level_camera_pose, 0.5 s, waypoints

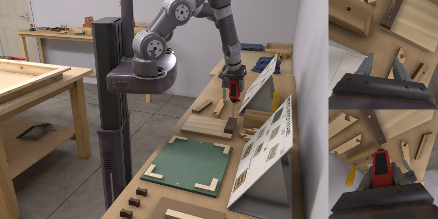R 340 452 1319, 25 91 34, -81 0 59, 46. L 354 579 1461, -5 89 -45, -99 0 12, 54. Base. Camera 659, 0 39 92, 100 0 0
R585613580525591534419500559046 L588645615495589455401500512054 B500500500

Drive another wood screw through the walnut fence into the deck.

R585615580524591532419501559036 L589645615
